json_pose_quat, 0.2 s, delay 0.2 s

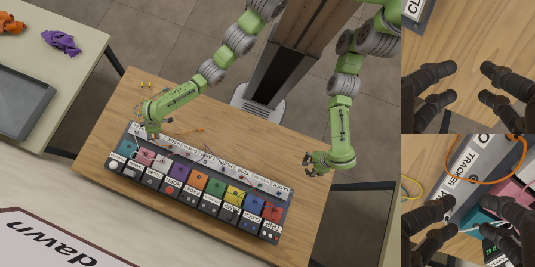R 610 -482 163, 14 -19 -97, 79 61 0, 24, tips 18 -20 147, 18 20 147, -18 20 146, -18 -20 147. L 464 262 167, 0 0 -100, -88 -47 0, 24, tips 18 20 147, 18 -20 146, -18 -20 146, -18 20 147. Base. Camera 777 -149 1237, -23 -10 -97, -40 92 0
{"right": {"position": [0.610, -0.482, 0.163], "rotation": [0.109, 0.439, 0.890, -0.056], "gripper": 0.024, "thumb": [0.018, -0.020, 0.147], "index": [0.018, 0.020, 0.147], "middle": [-0.018, 0.020, 0.146], "ring": [-0.018, -0.020, 0.147]}, "left": {"position": [0.464, 0.262, 0.167], "rotation": [0.001, -0.858, 0.514, -0.002], "gripper": 0.024, "thumb": [0.018, 0.020, 0.147], "index": [0.018, -0.020, 0.146], "middle": [-0.018, -0.020, 0.146], "ring": [-0.018, 0.020, 0.147]}, "base": [0.000, 0.000, 0.000]}

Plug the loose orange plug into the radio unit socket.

{"right": {"position": [0.610, -0.483, 0.163], "index": [0.018, 0.019, 0.147]}, "left": {"position": [0.463, 0.262, 0.167], "rotation": [0.002, -0.858, 0.514, -0.002], "index": [0.018, -0.021, 0.146], "middle": [-0.018, -0.020, 0.147]}, "base": [0.016, -0.093, -0.001]}
